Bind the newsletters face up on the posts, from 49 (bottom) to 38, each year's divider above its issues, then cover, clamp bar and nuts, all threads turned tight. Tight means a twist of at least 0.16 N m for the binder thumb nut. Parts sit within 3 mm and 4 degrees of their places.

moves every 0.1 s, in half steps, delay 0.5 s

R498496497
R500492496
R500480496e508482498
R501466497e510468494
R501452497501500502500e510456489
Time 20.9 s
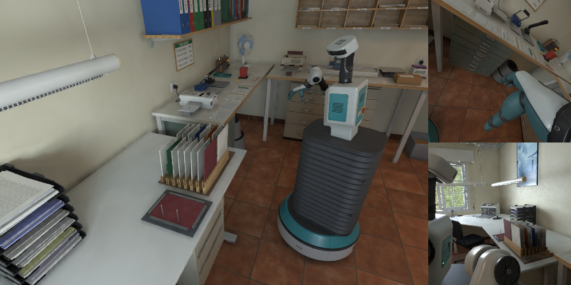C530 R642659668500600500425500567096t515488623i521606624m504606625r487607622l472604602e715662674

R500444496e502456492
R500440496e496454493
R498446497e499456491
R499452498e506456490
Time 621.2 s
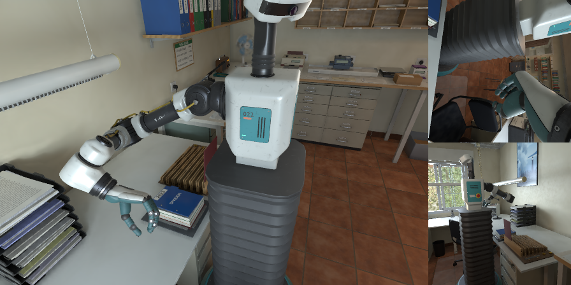C530 R447626356526582449589500546015t515532624i521561625m504561625r488562622l473563609e415598444

R470588555536526506500
R476574549532524507500
R484552535522516506500
R491534524515510505500
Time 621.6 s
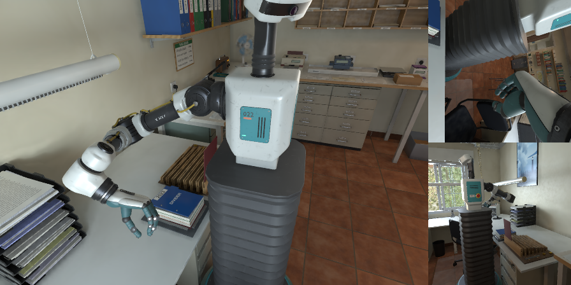C530 R444634361521588457592496538015t515532624i521561625m504561625r488562622l473563609e415597447

R495516512508506502500
hold
hold
hold
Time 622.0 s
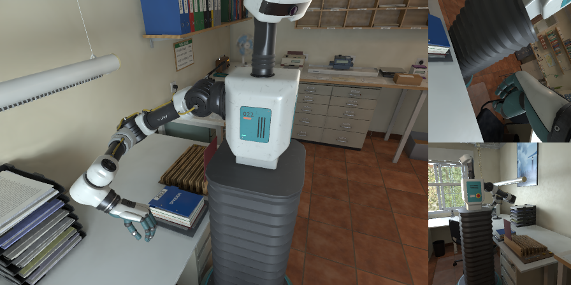C530 R438651372512596476598493521015t515532624i521561625m504561625r488562622l473563609e418599453

hold
hold
hold
R502496496
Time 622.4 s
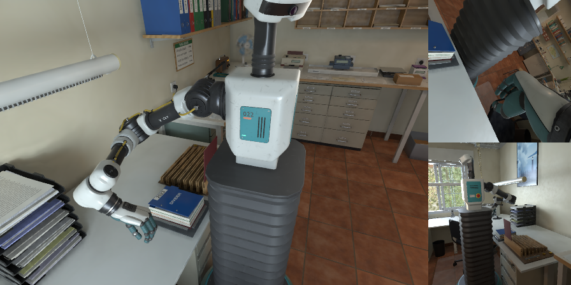C530 R436657376509598483599493515015t515532624i521561625m504561625r488562622l473563609e419600454

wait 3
B500500499
B496501491
B490503476
B483506458
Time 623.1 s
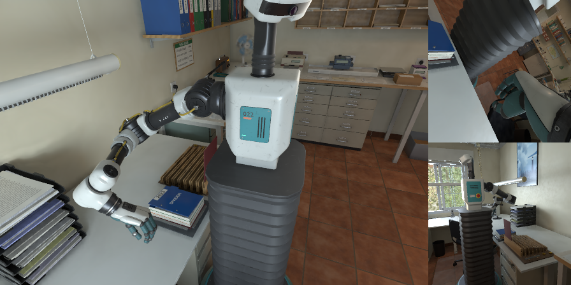C530 R436656376509598483599493515015t515532624i521561625m504561625r488562622l473563609e419601454

B478508444
B474509435
B472510431
R502498499 B473510433
B476508439
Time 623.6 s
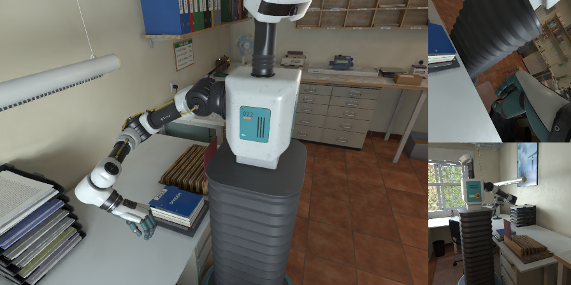C530 R435657381509598483599493510015t515532624i521561625m504561625r488562622l473563609e421601459

B481506452
B487505466
B494502484
hold
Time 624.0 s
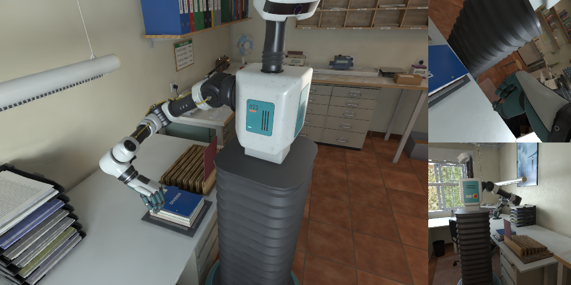C530 R439656410505598481599493492015t515532624i521561625m504561625r488562622l473563609e437600487

hold
hold
hold
hold
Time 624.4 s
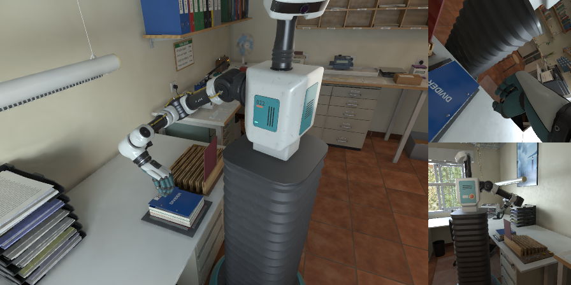C530 R443656428502598480598493479015t515532624i521561625m504561625r488562622l473563609e454601506

R501508506503502501500
R499522514505506501500
R497544530510510501500
R493560544514514501500
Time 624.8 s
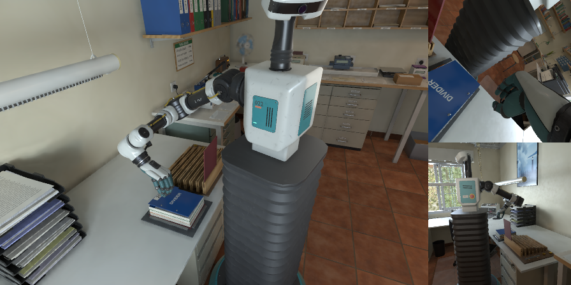C530 R442657428503598480598493479015t515532624i521561625m504561625r488562622l473563609e454600507

R494576557517516502500
R494582561520516502500
R498580555517512502500
R499572542514510501500
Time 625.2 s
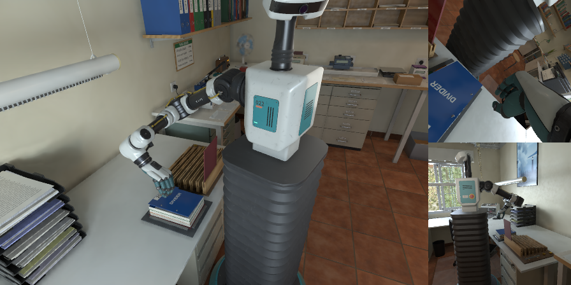C530 R443659430502598483597494476015t515532624i521561625m504561625r488562622l473563609e455601508

R502558527510506501500
R502544515
R502530503
R503522498
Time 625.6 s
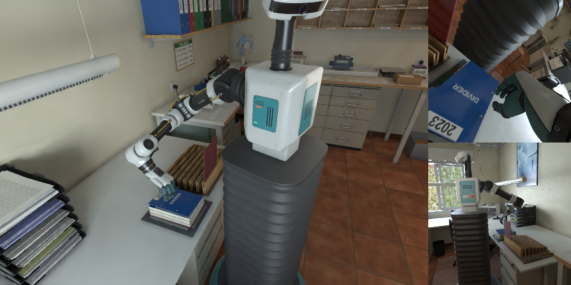C530 R441675442500600494594498466015t515532624i521561625m504561625r488562622l473563609e459603511

R505512497
R507506496
R507502496
R507500496t500501501
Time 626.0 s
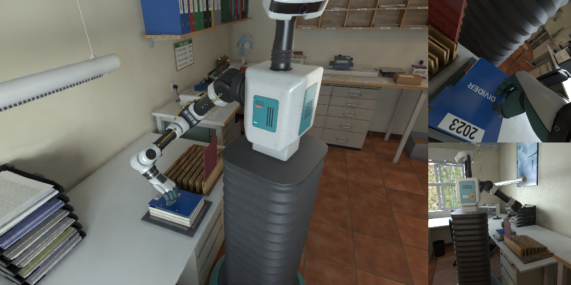C530 R441686447500600499593500463015t515532624i521561625m504561625r488562622l473563609e466612509

R503500498m500502502
R497498499t500503499i500499499m500500501
R491498501t500501500i500500501
R488496503i500500501
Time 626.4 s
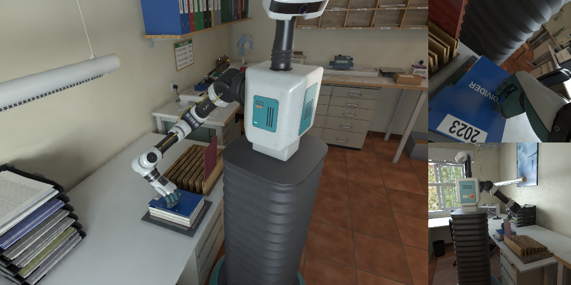C530 R442689447500600499593500463014t515532624i521561625m504560624r488562622l473563609e469615508

R488498503t500499501
R492498502t500499500
hold
hold
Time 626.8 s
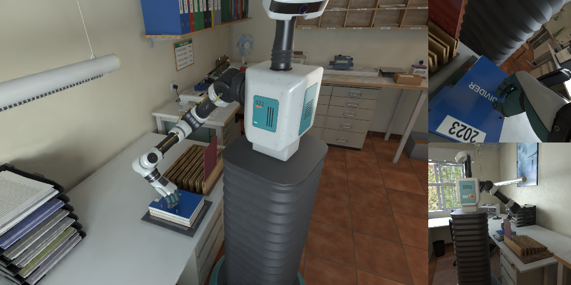C530 R442689447500600499593500463012t515534624i521561624m504561626r488562622l473563609e469616508

R505494497
R509492495
R509488495
R507488496
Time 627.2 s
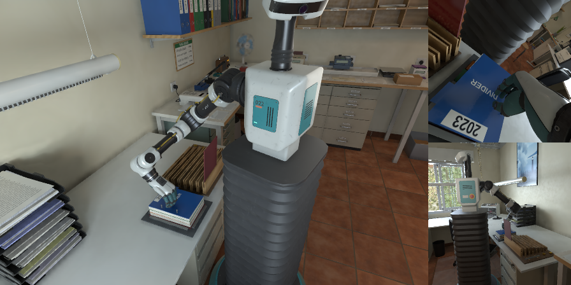C530 R440689448500600499593500463013t515533624i521561626m504561626r488562622l473563609e468616507

R503486498
R503488498
hold
hold
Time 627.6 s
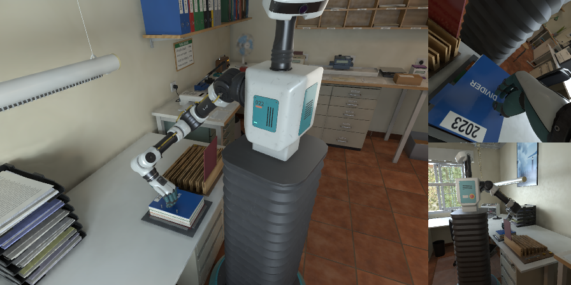C530 R441689447500600500593500463013t515532624i521561626m504561626r488562622l473563609e468615508

hold
hold
hold
R500498500
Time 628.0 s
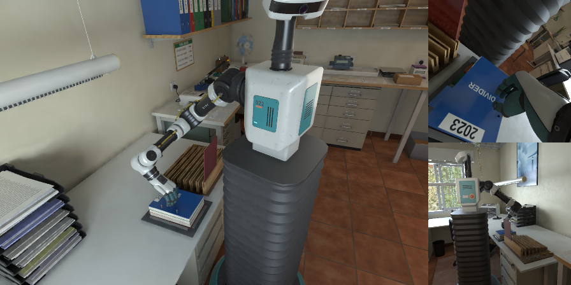C530 R441687447500600499593500463013t515532624i521561626m504561626r488562622l473563609e467613509

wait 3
R502490499
R501480497
R498462489498500501500
R497444479496498500500
R499424463488492500500
R503410447483488498500
R509398432478482499500
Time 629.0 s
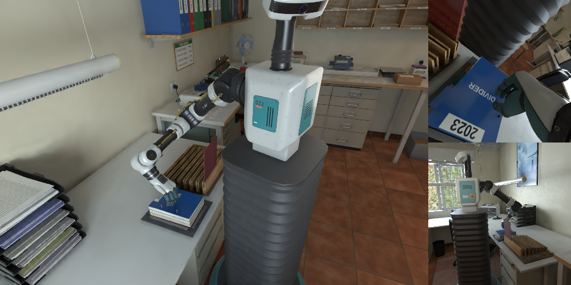C530 R441686447500600500593500463013t515532624i521561626m504561626r488562622l473563609e467613509

R513392423474478499500
R517390418469474502500
R517392418464472502500
R515392419461470505500
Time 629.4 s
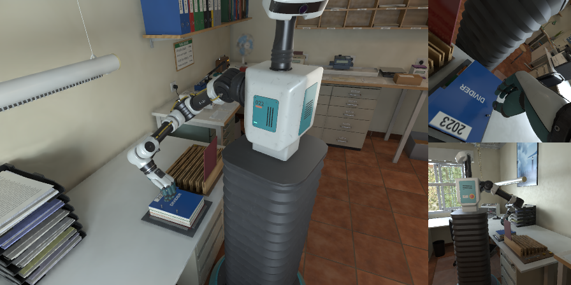C530 R441674442499600494594499466013t515532624i521561626m504561626r488562622l473563609e461604512

R514394422457470507500
R515400431460470507500
R516412444465474507500
R513436460473480505500
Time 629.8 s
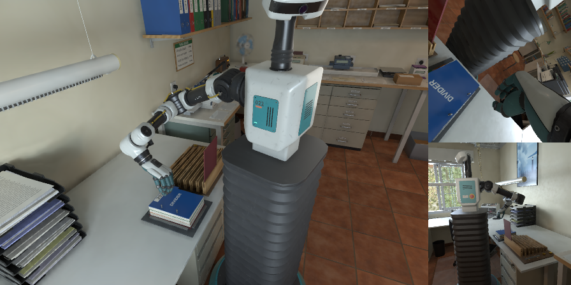C530 R443653427501597476598495481013t515532624i521561626m504561626r488562622l473563609e453595510

R510456473481486504500
R505478485
R503490494
hold
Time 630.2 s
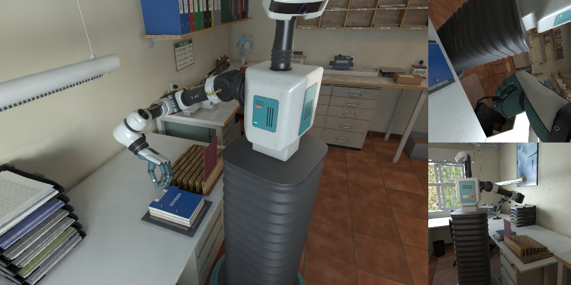C530 R446633412504588452600497503013t515532624i521561626m504561626r488562622l473563609e448593505

hold
B498499498
B492498493
B483496486
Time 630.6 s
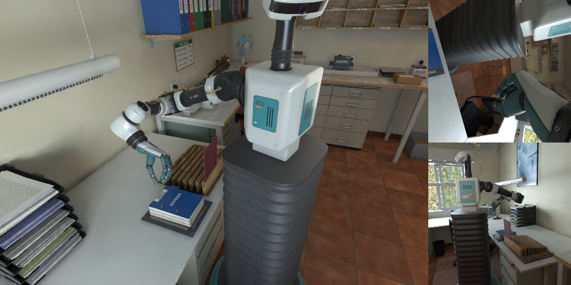C530 R448625407506582443599500511013t515532624i521561626m504561626r488562622l473563609e446593502

B474494478
R508494509498500501500 B466492470
B458491464
B451490459
B447489455
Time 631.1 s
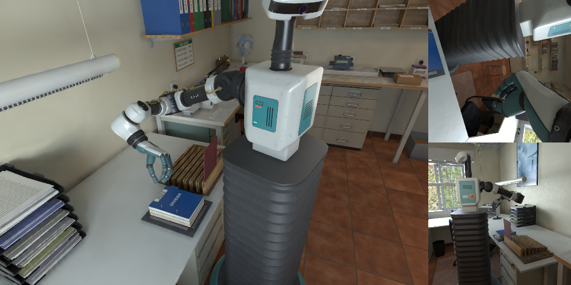C530 R448626410506582444600500510013t515532624i521561626m504561626r488562622l473563609e447593504

B444488452
B442488450
B441488449
B442488450
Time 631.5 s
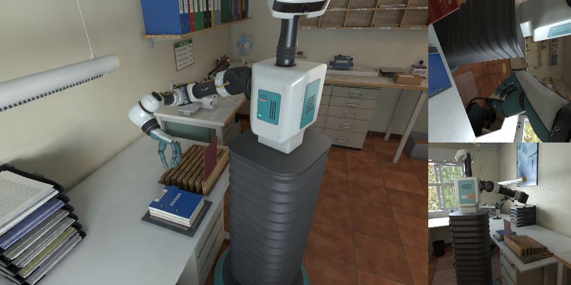C530 R454626434500582443600500501013t515532624i521561626m504561626r488562622l473563609e460591526

B445488453
B449489457
B454490461
B461491466
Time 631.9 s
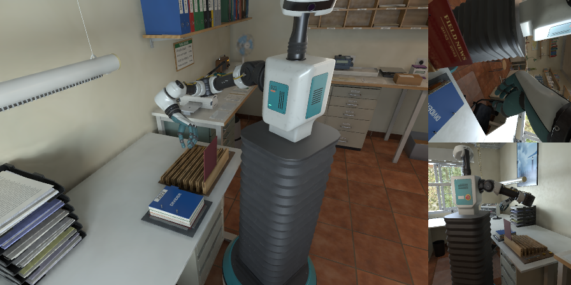C530 R467626468492582443599500487013t515532624i521561626m504561626r488562622l473563609e485592557

B468493472
B476495479
B485497487
hold
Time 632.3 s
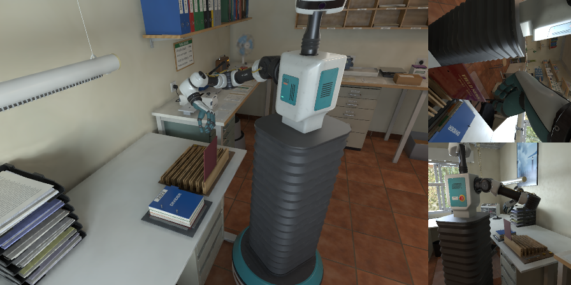C530 R484625500484582445596500473013t515532624i521561626m504561626r488562622l473563609e514593585

hold
hold
hold
hold
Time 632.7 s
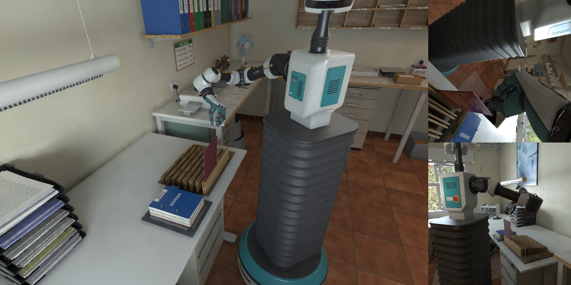C530 R495625515480582446594500466013t515532624i521561626m504561626r488562622l473563609e534593599

R504498500
R502504499
R498516497499498498500
R494532497497496495500
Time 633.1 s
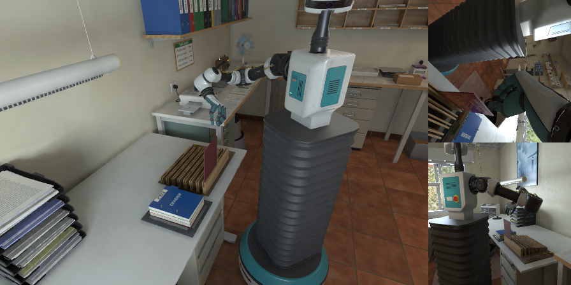C530 R495626515480582446594500466013t515532624i521561626m504561626r488562622l473563609e536593601

R492548495498494492500
R494558494498492492500
R499562494499494494500
R500554496500496496500
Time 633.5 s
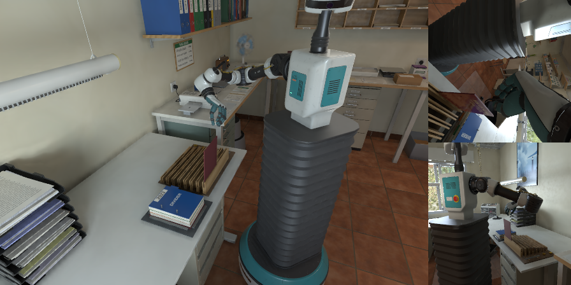C530 R495626516480582446594500466013t515532624i521561626m504561626r488562622l473563609e536593601

R499546498501498497500
R497534499
R497528499
R497522499
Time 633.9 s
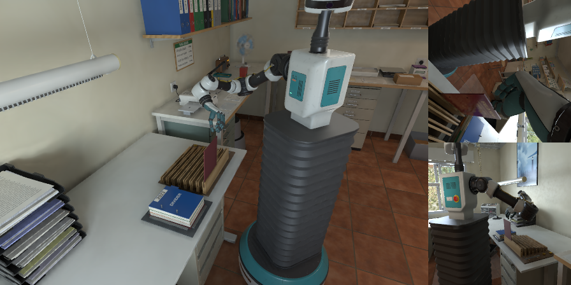C530 R494636515487581443595495470013t515532624i521561626m504561626r488562622l473563609e538605595

R499516498
R499510498
R499504498
R499502498
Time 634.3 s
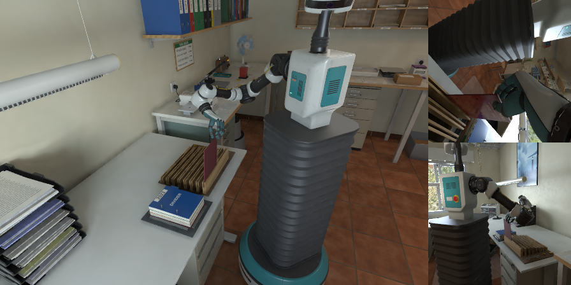C530 R494645515489581443596493471013t515532624i521561626m504561626r488562622l473563609e540614588

hold
hold
hold
Rt500505500i500494500m500494500r500495500l500495500
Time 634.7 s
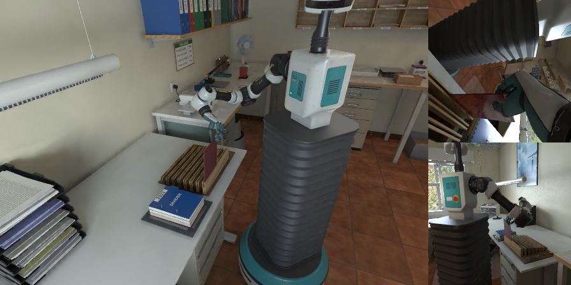C530 R493649515489582443596493471013t515532624i521561626m504561626r488562622l473563609e541617586

hold
Ri500493499m500494499r500495500l500495500
Rt500504500i500493499m500494499r500495500l500495500
Rt500504500r500495500l500495500
Rt501507498i500497499m500499500r500493500l500494500
Rt502521491i499491495m501497497
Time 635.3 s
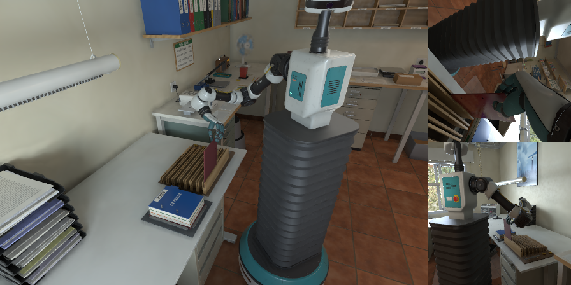C530 R493649515489582443596493471012t515533624i521560626m504560626r487561622l472562609e541618586

Rt504532483i499485492m501493495r501495498
R502494499t505534481i499483491m501492495r501493497
R502488499t504533483i498482492m500491496r502492496l500499500
R502474499501498502500t504532483
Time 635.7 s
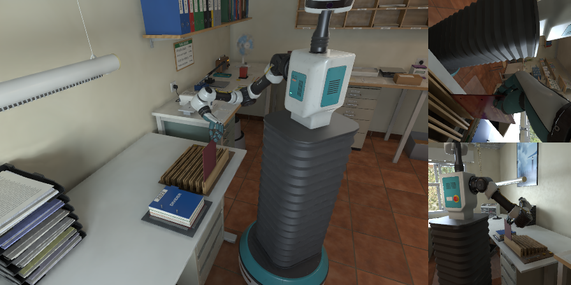C530 R493649515489582443596493471001t515537625i521553626m504553626r487554622l472555609e541618586

R502456496502498503500
R502434496502496508500i500482491
R502416496502494511500
R503404498503492512500
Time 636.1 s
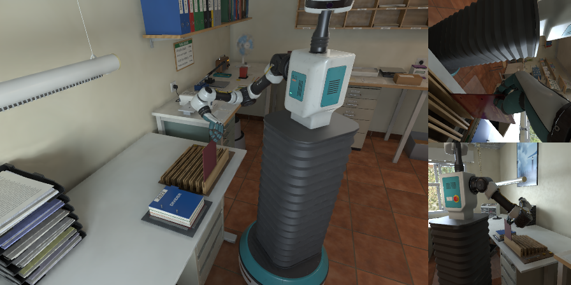C530 R493649515489582443596493471000t516540623i522553625m504553625r487552623l472551609e541617586

R503400498503494510500i500480490r500496498
R506410499508500505500
R506426503512508500500
R507446508519520493500
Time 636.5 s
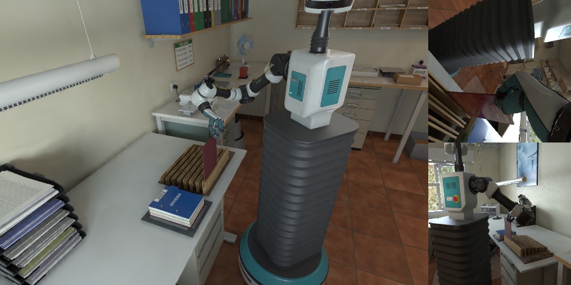C530 R493642515487582444596496473000t515540623i520553625m503553625r488552622l472550609e539613589

R506468510525532487500
R507480512529540483500t502531484i500478490
R507488512531544482500
R508490514531548482500
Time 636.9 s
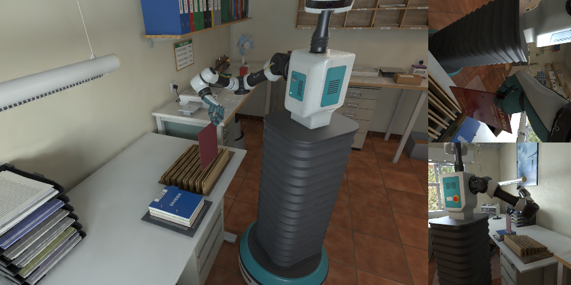C530 R493624515484583446597503476000t516541623i520554625m503551625r488548621l472550609e533602594

R508492514530548484500
R510492517532548483500
R509492520531548482500
R509492523531548482500t501530484i500477489r500499500
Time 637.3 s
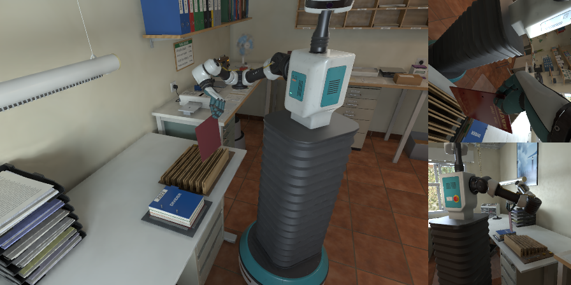C530 R495617518482591464591502459000t516541623i520554625m503551625r488548621l472550609e531595596

R508494525533548481500
R508496525533550481500
R508494525533550481500i499478489r501497499
R507492524530546484500
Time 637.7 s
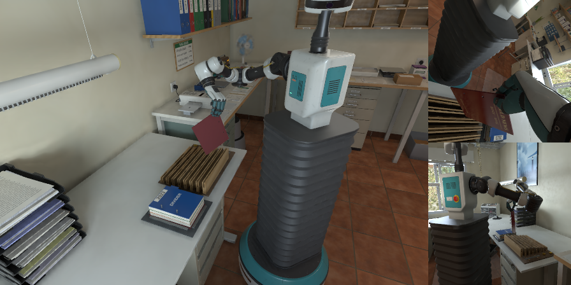C530 R496616523486598489574503432000t516541623i519554626m503551625r488548621l472550609e531592598

R507492519528542488500
R506494515523532491500
R505494509515524494500
R502494503510514497500
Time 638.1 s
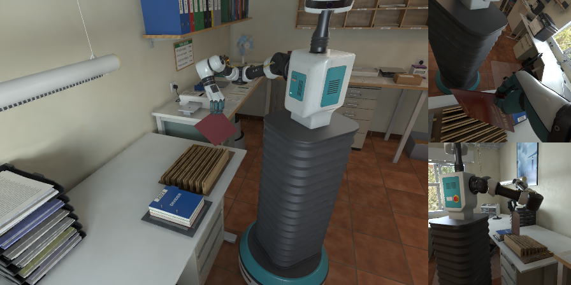C530 R498615529500599513549512413000t516541623i521554626m503551625r487549621l472550609e531590599

hold
Rt500530484
R501496497500500500500
hold
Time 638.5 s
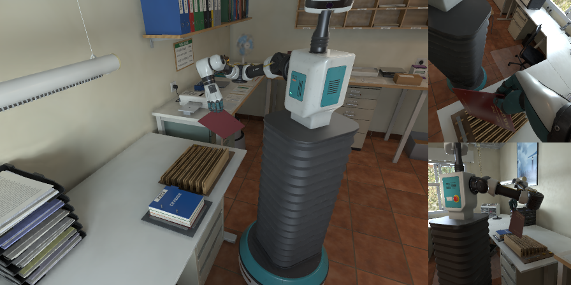C530 R500614534515594529524525406000t516541623i520554626m503551625r488548622l472550609e531588600

hold
hold
hold
hold
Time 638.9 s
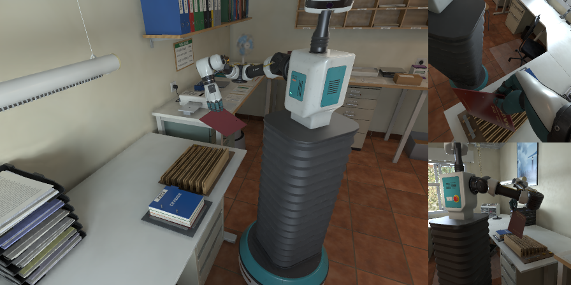C530 R501614535518593532519529406000t516540623i520554626m503551625r488548621l472550609e531588600

R501498495
hold
hold
R501496497t499530484
hold
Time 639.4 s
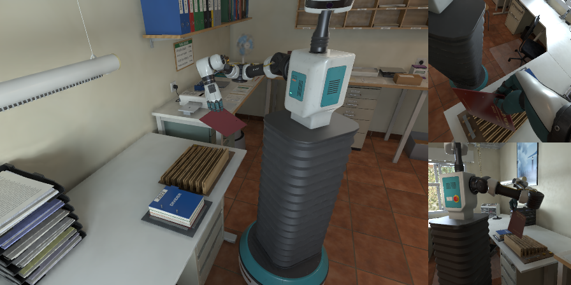C530 R501614535518593532519528406000t516540623i520554626m503551625r488548622l472550609e531587601

Rl500506500
hold
Rl501504500
Rl501500499
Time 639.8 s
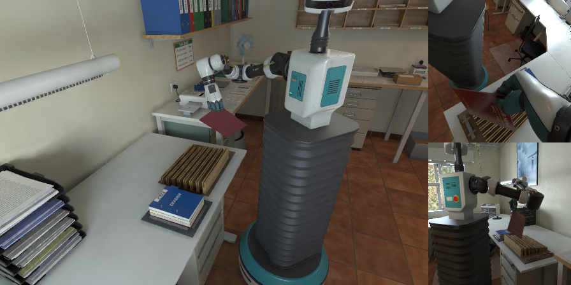C530 R501614535518593532519529406000t516540623i520554626m503551625r488548622l472550609e531588600

hold
hold
hold
hold
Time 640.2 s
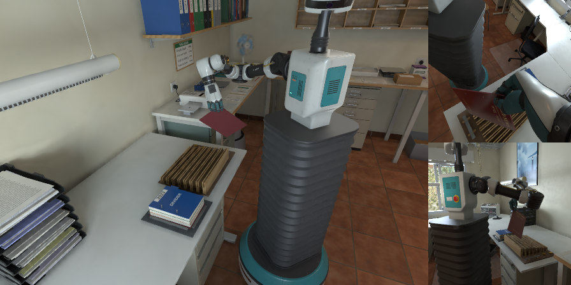C530 R501614535518593532519528406000t515540623i520554626m503551625r488549622l472555609e531588600

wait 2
B502501503
B508502511
B518505523
B527508535
B535510546
B541512555
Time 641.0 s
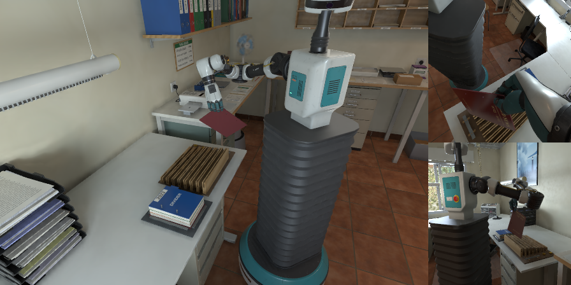C530 R501614535518593532519528406000t515540623i520554626m503551625r488549622l473554608e531588600

R497496490502500499500 B545514560
R501496495 B547515563
B547515563
B546515561
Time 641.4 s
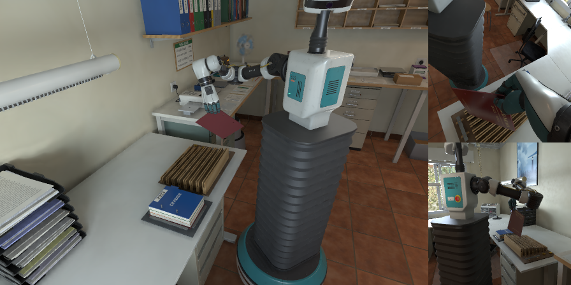C530 R495614526516593533524528407000t515540623i520554626m503551625r488549622l473554608e520589591

B542514556
B536511549
B528508539
B520506527
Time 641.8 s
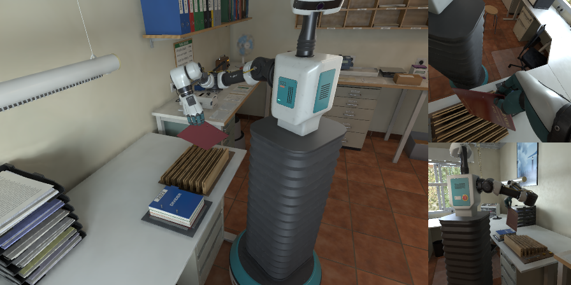C530 R476614494511593535539528413000t515540623i520554626m503551625r488549622l473554608e491589564

B511503514
B506500507
B508498511
B516497521
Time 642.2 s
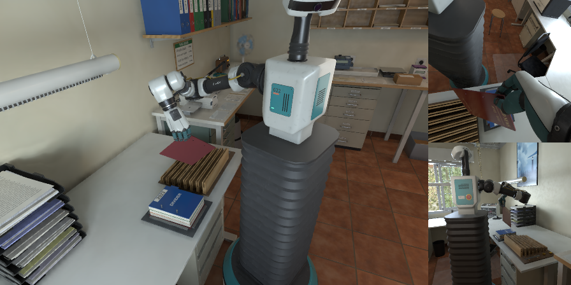C530 R464614461505593537553529420000t515540623i520554626m503551625r488549622l473554608e467588534

B526496533
B535495542
B541494550
B545494556
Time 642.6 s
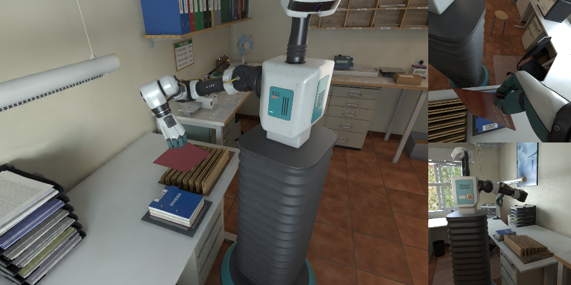C530 R461614451503593537558529424000t515540623i520554626m503551625r488549622l473554608e460587524

B547494559
B548494560
B547494559
B543494554
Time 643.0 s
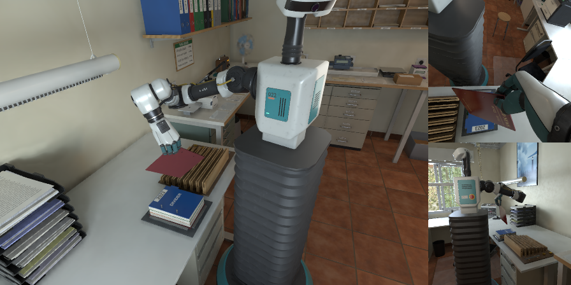C530 R455614437500593537564528429000t515540623i520554626m503551625r488549622l473554608e448590506

B539494549
B532495540
B525497531
B515498520
